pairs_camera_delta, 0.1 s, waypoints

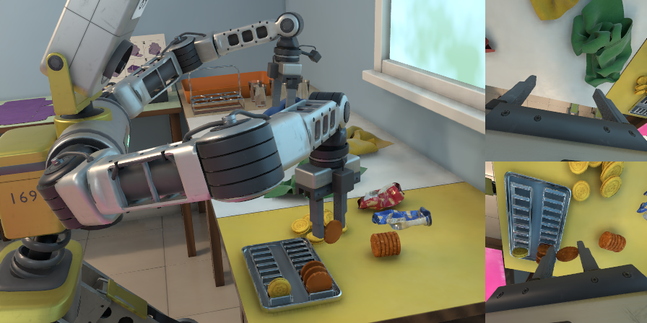R 152 113 889, 7 94 35, 80 -26 54, 42. L 104 -142 1315, -6 94 32, 21 33 -92, 110. Base. Camera 514, -7 -93 -35

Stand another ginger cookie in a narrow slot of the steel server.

R: position x=-31 y=+24 z=-6 rotation rx=+1.6 ry=+20.2 rz=+7.5 grip=-3 | L: position x=+0 y=+0 z=+0 rotation rx=+0.1 ry=+0.3 rz=-0.9 | base forward=+0 left=+0 turn_left=+0.0
